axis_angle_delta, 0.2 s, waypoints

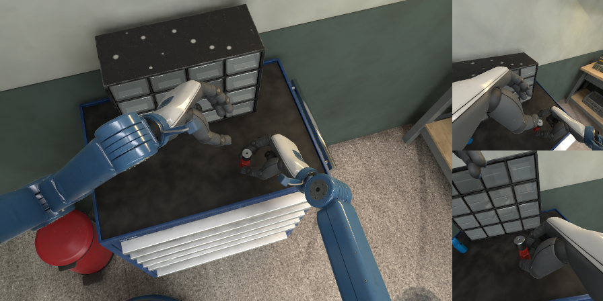R 707 160 1016, -44 55 -71, 76 65 2, 16, tips 21 45 176, 35 82 178, 9 84 178, -14 61 79, -31 60 72. L 659 205 1240, 48 -40 -79, -66 -76 -2, 54, tips 22 -28 176, 34 -104 178, 10 -104 178, -14 -57 94, -31 -56 84. Camera 380 -92 1968, 29 30 -91, 72 -69 0

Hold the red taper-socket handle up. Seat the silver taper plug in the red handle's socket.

right position: 0.1 0.0 0.2; gripper: 0.2; thumb: 0.4 3.9 -1.5; index: -0.4 -2.0 -0.8; middle: -0.1 -1.9 -0.8; ring: 0.0 0.0 0.0; little: 0.1 0.0 0.0
left position: 0.0 0.0 0.0; gripper: 5.4; thumb: 0.0 0.0 0.0; index: 0.0 0.0 0.0; middle: 0.0 0.0 0.0; ring: 0.0 0.0 0.0; little: 0.1 0.0 0.0
